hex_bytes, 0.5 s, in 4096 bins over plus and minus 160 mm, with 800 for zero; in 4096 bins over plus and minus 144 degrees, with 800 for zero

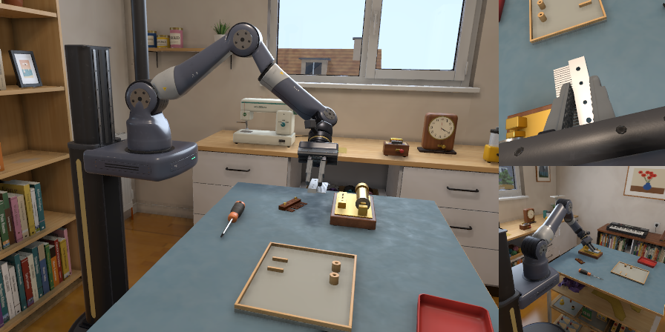R 184 305 1009, -20 65 -74, -96 1 27, 21. Base. Camera 422, 0 26 97, 100 -2 0

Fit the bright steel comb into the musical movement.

43D7503E98048017FAFF6800800800
